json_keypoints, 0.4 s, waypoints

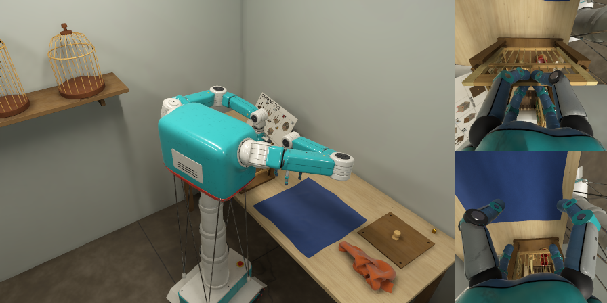R 287 -269 235, 1 -1 -100, -43 90 -1, 100, tips 0 -57 123, 56 0 123, 0 56 123, -56 0 123. L 347 -31 248, -1 1 -100, -86 -51 0, 7, tips 0 10 123, 10 0 122, 0 -11 123, -11 0 123. Base. Camera -884 -936 1353, 60 55 -59, 66 -75 -2
{"right": {"points": [285.8, -267.8, 355.0, 312.4, -322.8, 235.7, 261.6, -214.6, 234.4], "thumb": [0.0, -56.7, 122.9], "index": [56.3, 0.0, 123.3], "middle": [0.0, 56.3, 123.5], "ring": [-56.2, 0.0, 123.2]}, "left": {"points": [347.9, -31.6, 367.7, 335.5, -37.7, 247.7, 358.7, -23.9, 247.6], "thumb": [0.0, 9.8, 122.8], "index": [10.4, 0.0, 122.0], "middle": [0.0, -10.5, 122.7], "ring": [-10.6, 0.0, 122.9]}, "base": [0.0, 0.0, 0.000]}

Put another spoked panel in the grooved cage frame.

{"right": {"points": [285.7, -267.8, 355.0, 312.4, -322.9, 235.7, 261.4, -214.5, 234.4], "thumb": [0.0, -56.9, 122.9], "index": [56.7, 0.0, 123.3], "middle": [0.0, 56.6, 123.5], "ring": [-56.3, 0.0, 122.9]}, "left": {"points": [347.3, -31.2, 356.4, 337.9, -35.5, 236.4, 355.1, -25.3, 236.3], "thumb": [0.0, -5.2, 113.1], "index": [-10.6, 4.0, 108.0], "middle": [-2.0, 8.5, 110.7], "ring": [11.5, 4.0, 108.9]}, "base": [0.1, 0.0, 0.000]}
